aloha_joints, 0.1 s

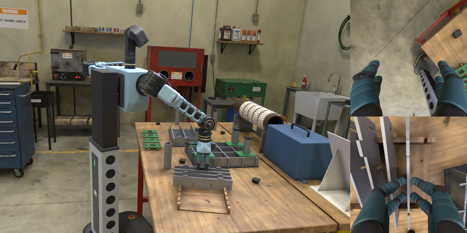R joints 66 128 -103 116 90 -56 -66, 167 -558 65, 0 0 -100, 61 79 0, 8, tips 18 -12 131, 19 13 131, -19 11 131, -19 -12 131. L joints 81 118 -75 119 -83 94 -64, 271 507 233, 0 0 -100, 41 -91 0, 112, tips 19 66 131, 19 -66 131, -19 -66 131, -19 66 131. Torso joints 775. Base. Camera -640 -1457 619, 56 79 -25, 82 -56 6
[1.418, 2.061, -1.306, 2.084, -1.444, 1.648, -1.116, 1.00, 0.019, 0.066, 0.131, 0.019, -0.066, 0.131, -0.019, -0.066, 0.131, -0.019, 0.066, 0.131, 1.157, 2.240, -1.790, 2.021, 1.574, -0.972, -1.160, 0.07, 0.018, -0.012, 0.131, 0.019, 0.013, 0.131, -0.019, 0.011, 0.131, -0.019, -0.012, 0.131, 0.775, 0.000, 0.000, 0.000]

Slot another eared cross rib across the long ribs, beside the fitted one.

[1.417, 2.061, -1.306, 2.084, -1.444, 1.648, -1.116, 1.00, 0.019, 0.066, 0.131, 0.019, -0.066, 0.131, -0.019, -0.066, 0.131, -0.019, 0.066, 0.131, 1.155, 2.231, -1.809, 2.016, 1.564, -0.951, -1.154, 0.01, 0.018, -0.009, 0.131, 0.019, 0.009, 0.131, -0.019, 0.006, 0.131, -0.019, -0.008, 0.131, 0.775, 0.000, 0.000, 0.001]
